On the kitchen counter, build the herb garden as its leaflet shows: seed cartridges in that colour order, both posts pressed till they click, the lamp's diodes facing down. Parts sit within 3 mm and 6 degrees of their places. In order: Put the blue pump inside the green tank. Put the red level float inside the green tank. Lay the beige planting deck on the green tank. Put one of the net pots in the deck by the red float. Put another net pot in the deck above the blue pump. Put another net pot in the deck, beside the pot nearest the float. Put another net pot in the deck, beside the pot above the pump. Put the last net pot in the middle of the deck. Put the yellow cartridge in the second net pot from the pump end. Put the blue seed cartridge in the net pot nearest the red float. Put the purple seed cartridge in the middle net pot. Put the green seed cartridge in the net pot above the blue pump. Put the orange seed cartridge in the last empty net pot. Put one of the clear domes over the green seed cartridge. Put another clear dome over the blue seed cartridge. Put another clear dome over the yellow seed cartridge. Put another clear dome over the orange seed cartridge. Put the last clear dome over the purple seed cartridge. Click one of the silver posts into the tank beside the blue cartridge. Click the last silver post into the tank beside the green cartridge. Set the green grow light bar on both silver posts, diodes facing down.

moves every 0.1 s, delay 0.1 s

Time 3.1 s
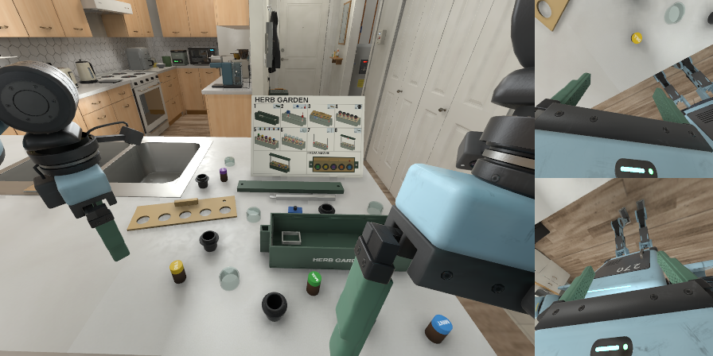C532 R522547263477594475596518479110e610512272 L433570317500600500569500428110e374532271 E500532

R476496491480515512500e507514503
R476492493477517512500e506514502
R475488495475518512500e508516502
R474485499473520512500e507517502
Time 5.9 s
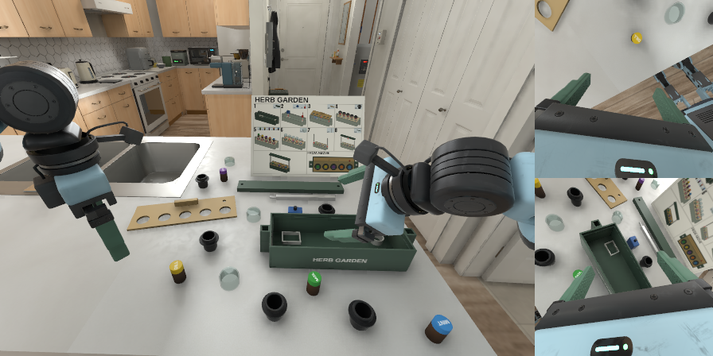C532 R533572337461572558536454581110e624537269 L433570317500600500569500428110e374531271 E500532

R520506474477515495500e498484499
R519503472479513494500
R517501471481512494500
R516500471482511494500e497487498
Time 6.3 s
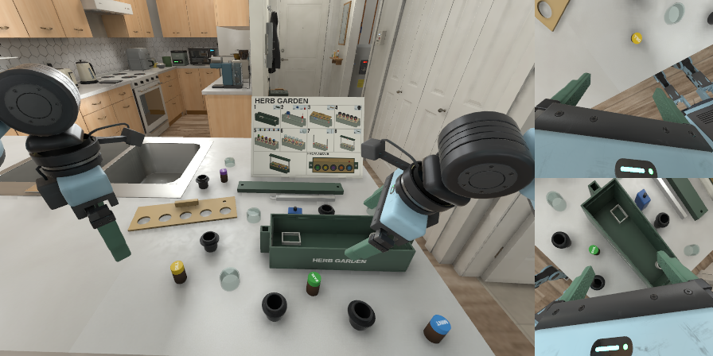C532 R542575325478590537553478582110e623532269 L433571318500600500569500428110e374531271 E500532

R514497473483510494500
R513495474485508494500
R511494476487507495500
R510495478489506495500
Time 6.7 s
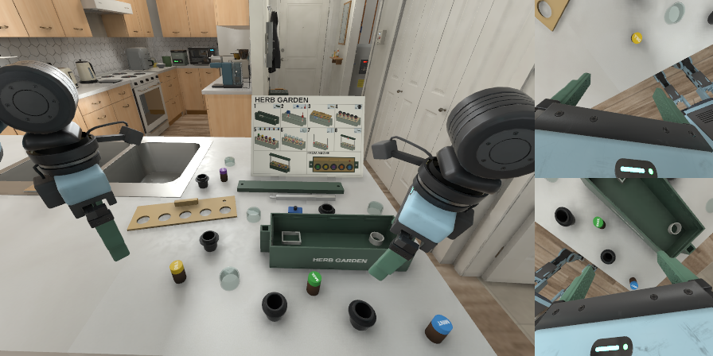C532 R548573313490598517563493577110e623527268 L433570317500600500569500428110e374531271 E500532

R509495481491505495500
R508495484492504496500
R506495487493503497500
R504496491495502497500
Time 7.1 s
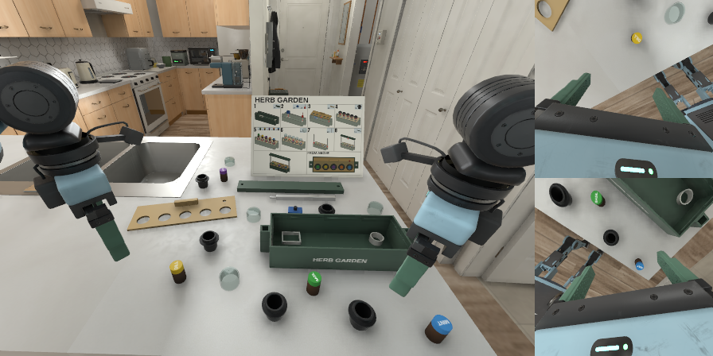C532 R552571305497600504569499573110e622525267 L433570317500600500569500428110e374531271 E500532

R503498494497501498500
R502499497
hold
hold
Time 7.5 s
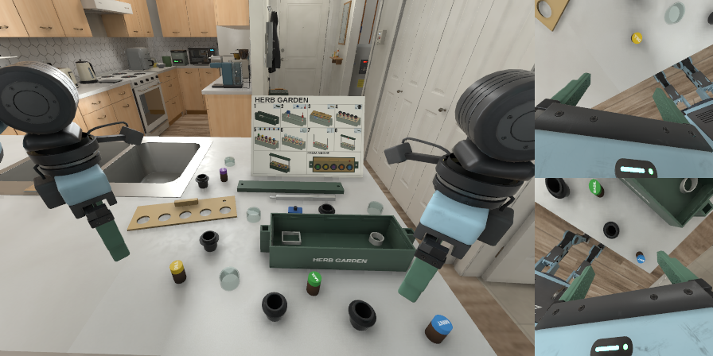C532 R553570302500600500570500572110e622524267 L433570317500600500569500428110e374531271 E500532

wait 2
B500498501
B500496502
B500494503
B501492504
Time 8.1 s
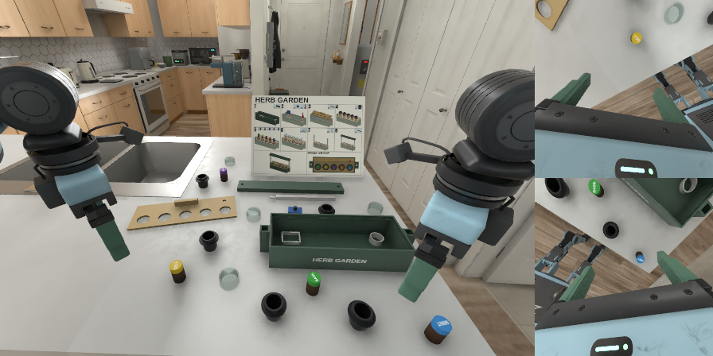C532 R553570302500600500570500572110e622524267 L433570317500600500569500428110e374531271 E500532

B501490504
B501488505
B501487506
B501486507
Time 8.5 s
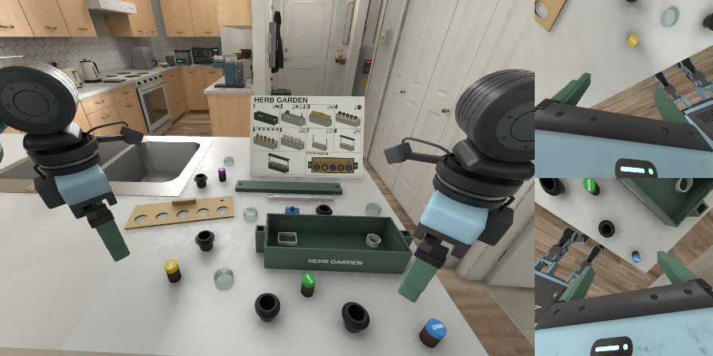C532 R553570302500600500570500572110e622524266 L433570317500600500569500428110e374531271 E500532

B501484508
B501482508
B501480509
B501478510
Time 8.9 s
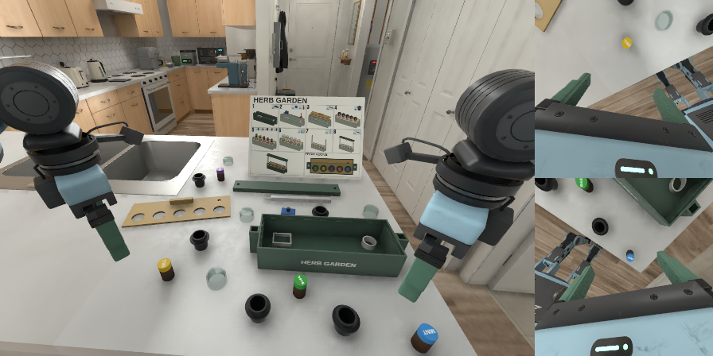C532 R553570302500600500570500572110e622524266 L433570317500600500569500428110e373531271 E500532

R500500500 B502477511
B502476511
B502474512
B502473512
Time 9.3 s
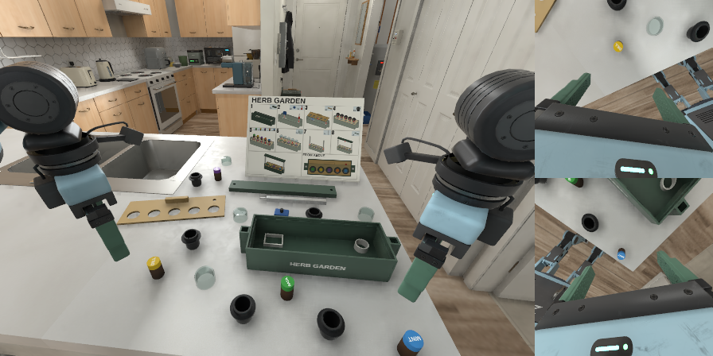C532 R553570302500600500570500572110e621524266 L433570317500600500569500428110e373531271 E500532

B502472513
B502470514
B502469515
B502468515
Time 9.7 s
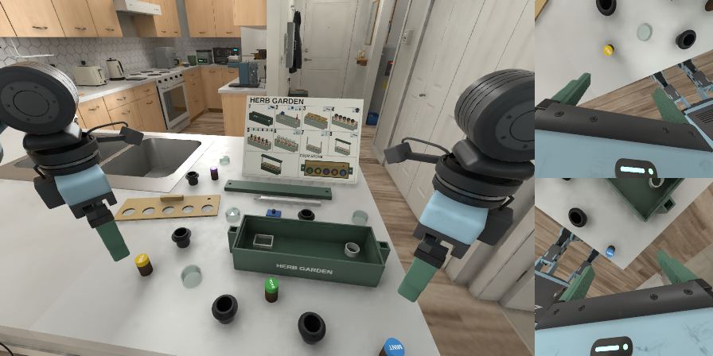C532 R553570302500600500570500572110e621524266 L433570317500600500569500428110e373531272 E500532

B503467515
B503466515
B503465516
B503464517
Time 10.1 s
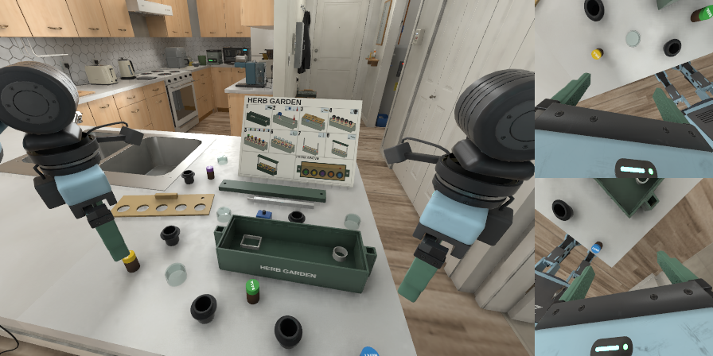C532 R553570302500600500570500572110e621524266 L433570317500600500569500428110e373531272 E500532

B503463517
B502462517
B502462518
B503461518
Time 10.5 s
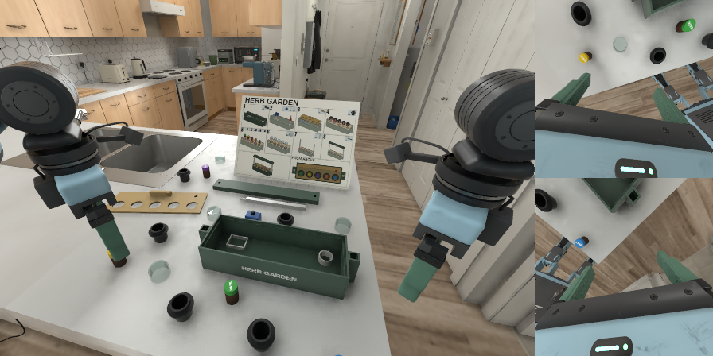C532 R553570302500600500570500572110e620524266 L433570317500600500569500428110e373531272 E500532

L500500500 B503461518
B503461518
B503460519
B504459519
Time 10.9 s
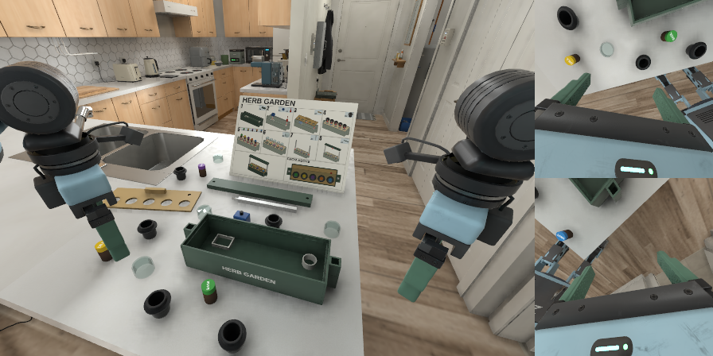C532 R553570302500600500570500572110e620524266 L433570317500600500569500428110e372531272 E500532

B503459519
B503460519
B503460519
B503460518
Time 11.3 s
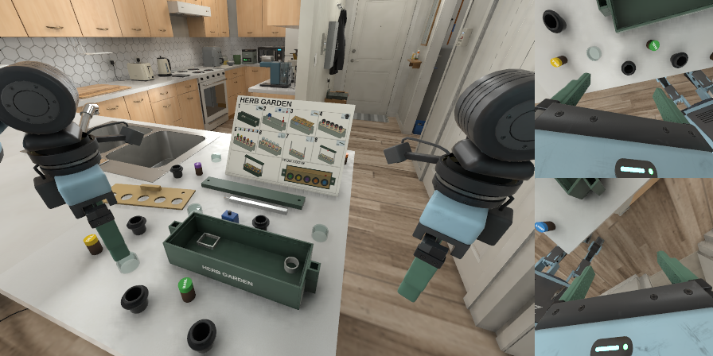C532 R553570302500600500570500572110e620524266 L433570317500600500569500428110e372531272 E500532

B503460518
B503460518
B503460519
B503460519
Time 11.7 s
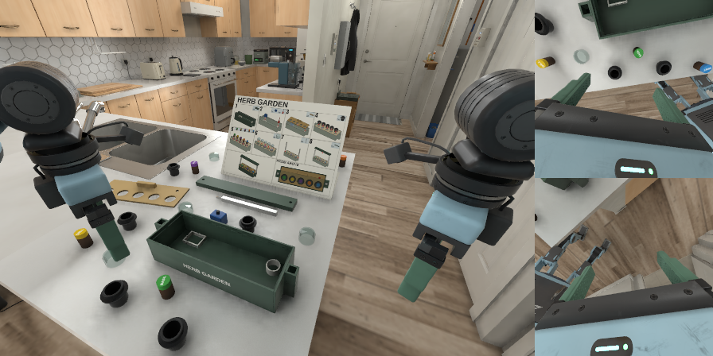C532 R553570302500600500570500572110e620524266 L433570317500600500569500428110e372531272 E500532

B503461518
B503462517
B503463517
B503463517
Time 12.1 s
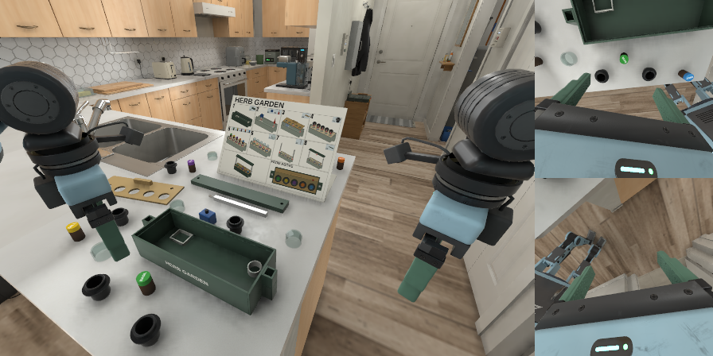C532 R553570302500600500570500572110e620524266 L433570317500600500569500428110e372531272 E500532

B503464517
B503465516
B503466516
B502467515
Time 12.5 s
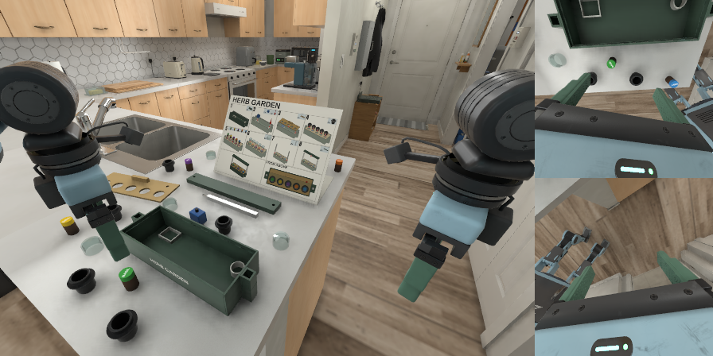C532 R553570302500600500570500572110e621524266 L433570317500600500569500428110e373531272 E500532

B502468515
B502469514
B502470514
B502471513
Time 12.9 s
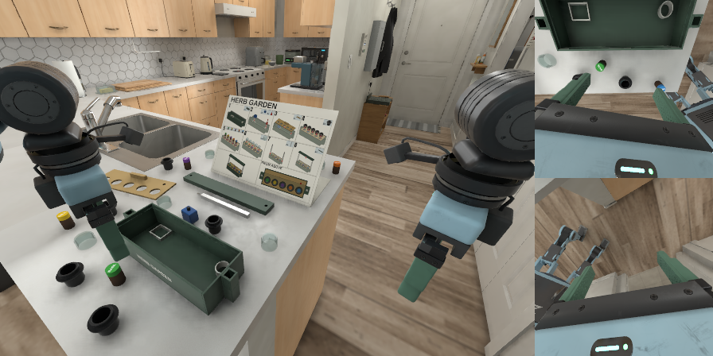C532 R553570302500600500570500572110e621524266 L433570317500600500569500428110e373531272 E500532

B502473513
B502475512
B502476511
B502477510
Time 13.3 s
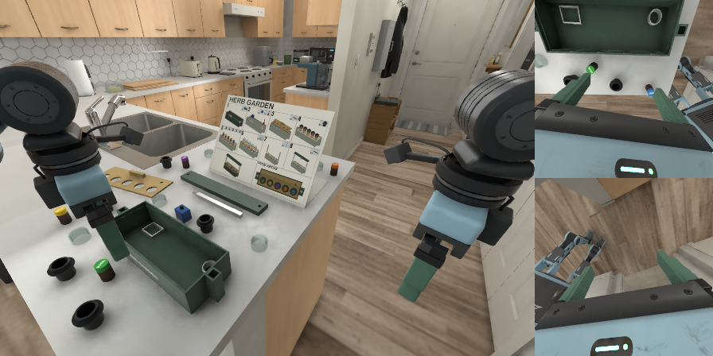C532 R553570302500600500570500572110e621524266 L433570317500600500569500428110e373531271 E500532

B501478510
B501480509
B501482509
B501484508
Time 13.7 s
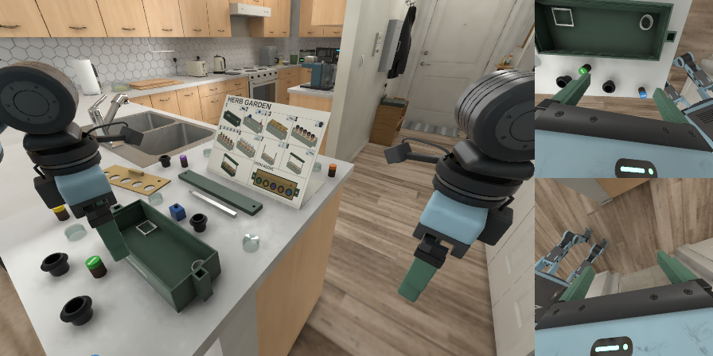C532 R553570302500600500570500572110e621524266 L433570317500600500569500428110e373531271 E500532

B501486507
B501487506
B501488505
B501490504
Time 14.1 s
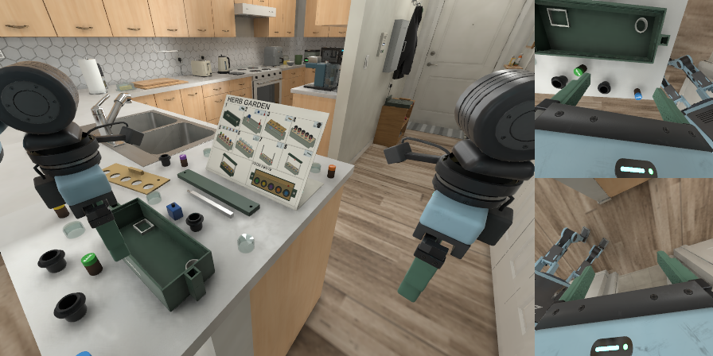C532 R553570302500600500570500572110e622524266 L433570317500600500569500428110e374531271 E500532

B501493503
B500495503
B500496502
hold
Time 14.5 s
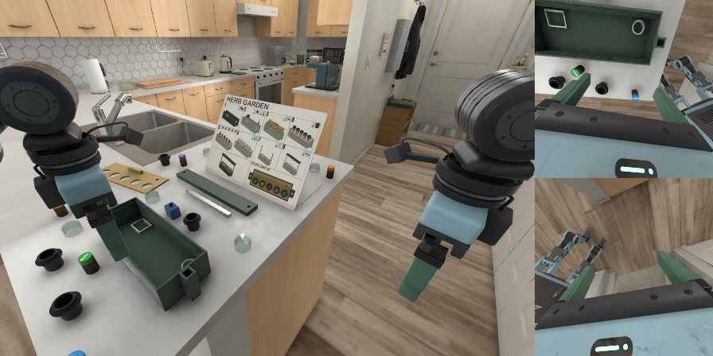C532 R553570302500600500570500572110e622524267 L433570317500600500569500428110e374531271 E500532

hold
hold
hold
hold
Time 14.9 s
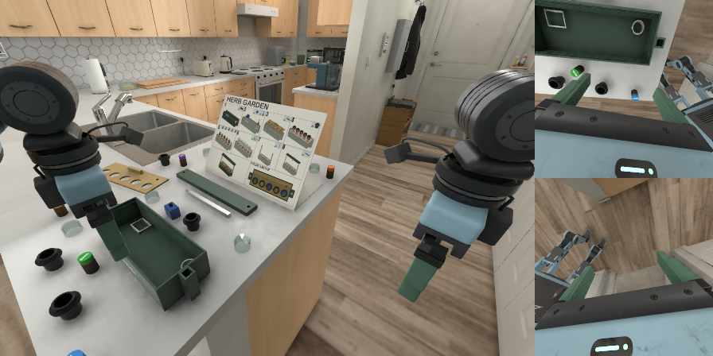C532 R553570302500600500570500572110e622524267 L433570317500600500569500428110e374531271 E500532

hold
hold
B501499501
B502497502
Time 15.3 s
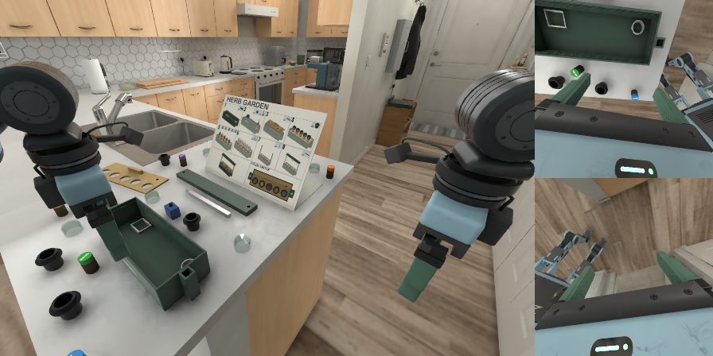C532 R553570302500600500570500572110e622524267 L433570317500600500569500428110e374531271 E500532

B503494503
B505492504
B507489506
B509487508
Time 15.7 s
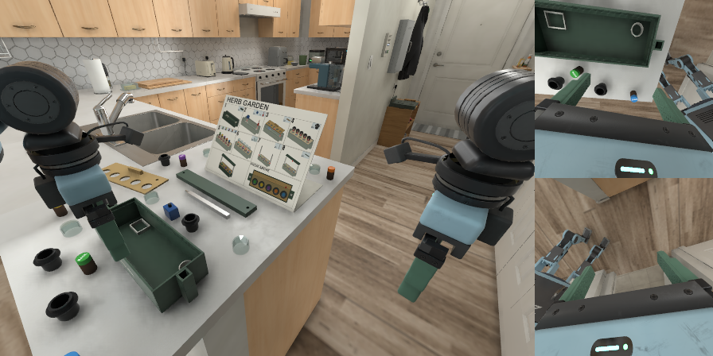C532 R553570302500600501570500572110e622524266 L433570318500600500569500428110e374531271 E500532

B510485509
B511482510
B513480511
B514478513
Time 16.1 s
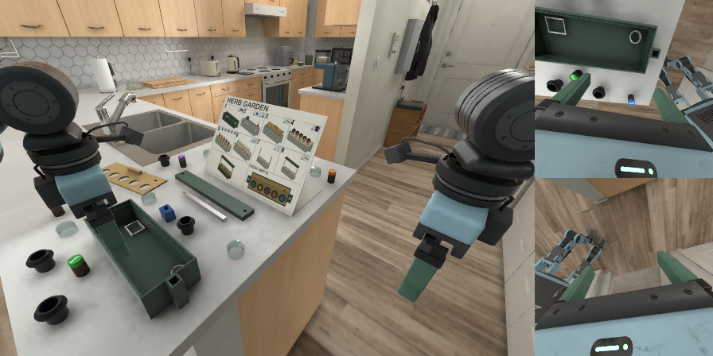C532 R553570302500600500570500572110e622524266 L433570317501600500569500428110e374531271 E500532

B515476514
B517474515
B518473516
B519471517
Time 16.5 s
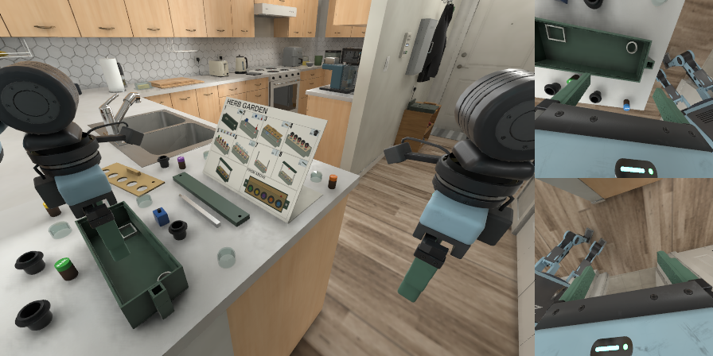C532 R553570302500600500570500572110e621524265 L433570318500600500569500428110e373531271 E500532

B520469517
B521467518
B522466520
B523465521
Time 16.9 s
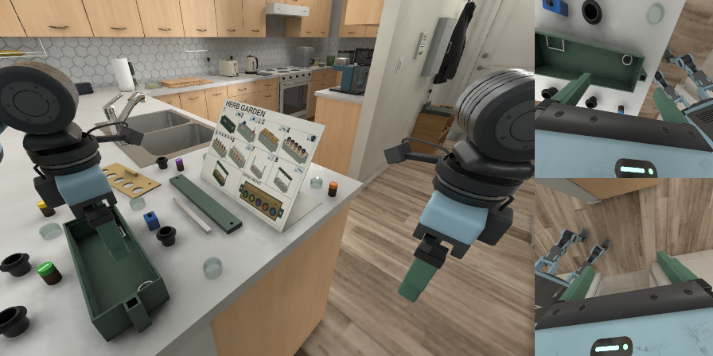C532 R553570302500600500570500572110e621524265 L433570317500600500569500428110e373531271 E500532

B524464521
B524463521
B525463521
B525462522
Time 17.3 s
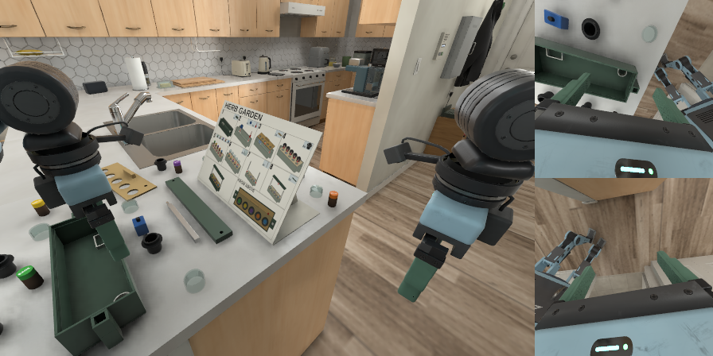C532 R553570302500600500570500572110e621524264 L433570317500600500569500428110e373531271 E500532

B526461523
B526461523
B526461522
B526461522
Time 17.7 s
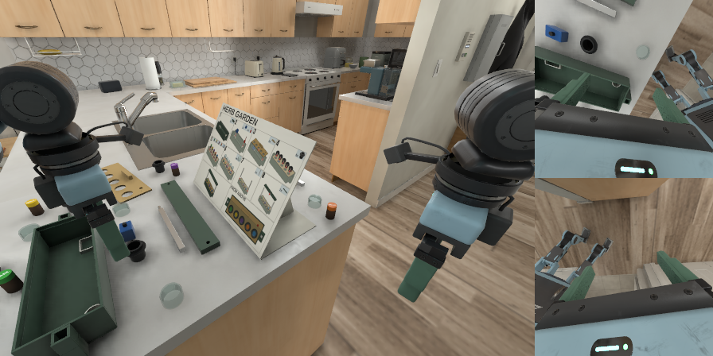C532 R553570302500600500570500572110e620524264 L433570317500600500569500428110e372531271 E500532

B526461523
B525461523
B525462522
B525462521
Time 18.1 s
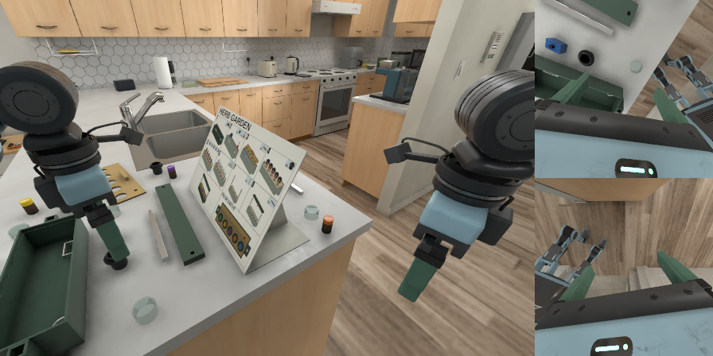C532 R553570302500600500570500572110e620524264 L433570317500600500569500428110e373531271 E500532

B524463521
B523464521
B523465521
B523466520
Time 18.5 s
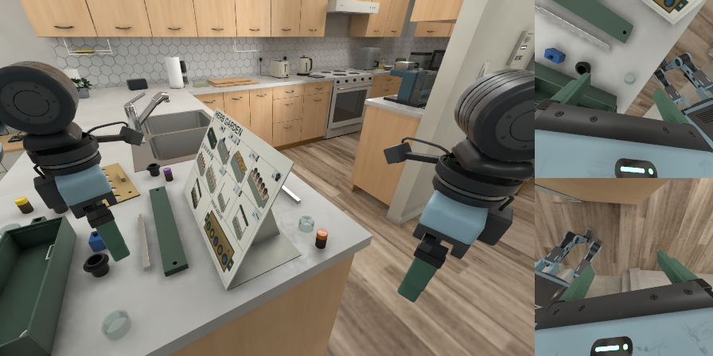C532 R553570302500600500570500572110e621524265 L433570317500600500569500428110e373531271 E500532

B522467519
B520469518
B519470517
B518472516
